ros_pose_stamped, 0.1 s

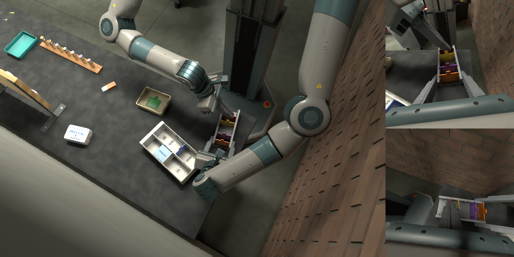R 384 124 902, -12 51 -85, 98 22 0, 1. L 486 147 870, -76 -17 -63, -22 98 0, 69. Camera 799 272 1824, -30 -24 -92, -49 87 -7
right_pose: {position: {x: 0.3837, y: 0.1239, z: 0.9021}, orientation: {x: -0.601, y: -0.752, z: -0.169, w: 0.213}}
right_gripper: {position: 0.0010}
left_pose: {position: {x: 0.4860, y: 0.1467, z: 0.8704}, orientation: {x: 0.100, y: -0.897, z: 0.049, w: 0.428}}
left_gripper: {position: 0.0691}

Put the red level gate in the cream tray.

right_pose: {position: {x: 0.3838, y: 0.1243, z: 0.9088}, orientation: {x: -0.601, y: -0.752, z: -0.170, w: 0.213}}
right_gripper: {position: 0.0000}
left_pose: {position: {x: 0.4860, y: 0.1467, z: 0.8703}, orientation: {x: 0.100, y: -0.897, z: 0.049, w: 0.428}}
left_gripper: {position: 0.0593}
